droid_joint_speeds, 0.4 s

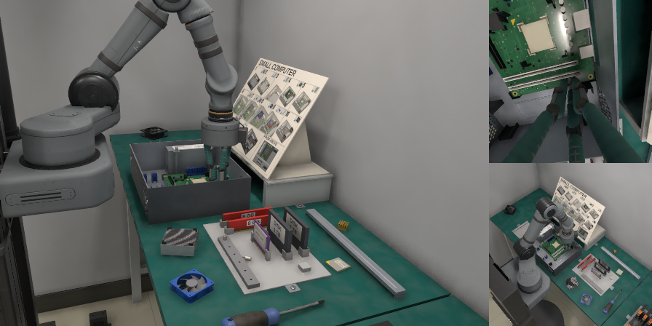R joints -59 66 31 127 -9 26 49, 440 90 28, 1 -1 -100, 88 48 0, 11. Torso joints 718. Base. Camera 102 -867 491, 37 86 -35, 93 -37 5

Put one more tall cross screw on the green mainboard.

[0.02, 0.00, -0.08, 0.02, -0.01, 0.06, -0.05, 0.93, 0.000, 0.000, 0.000, 0.000]
